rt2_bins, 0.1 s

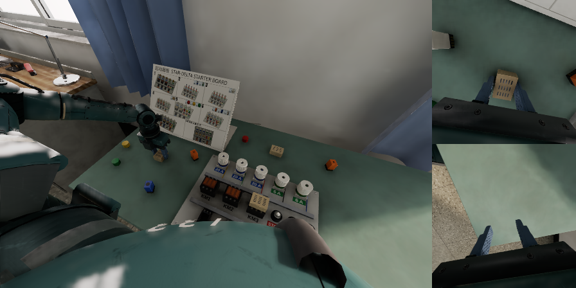R 300 -449 170, 0 1 -100, 100 0 0, 50. L 396 434 16, 1 -1 -100, 7 -100 1, 41. Base. Head 25 47. Camera 102 34 548, 62 29 -73, 42 -91 0

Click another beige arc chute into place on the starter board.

0 128 128 128 128 128 128 139 128 128 128 128 128 128 255 128 128 128 128 128
